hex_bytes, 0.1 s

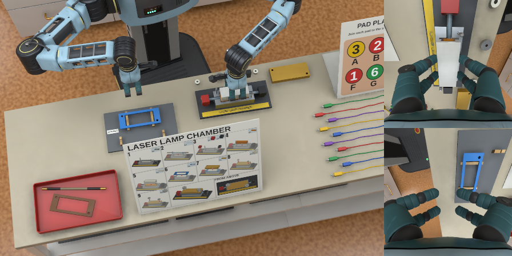R -220 1687 867, 0 100 0, 16 0 -99, 26, tips 19 -21 109, 19 21 109, -19 21 109, -19 -21 109. L 126 1743 869, 0 100 0, -17 0 98, 33, tips 19 25 130, 19 -25 131, -19 -25 131, -19 24 131. Base. Camera 2625, -1 92 39, 100 1 0

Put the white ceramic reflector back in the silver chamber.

800800800800800800C5380080080080080080080080080080080080080480381B7EB780801D68800800800800800800800800800800800800800800800
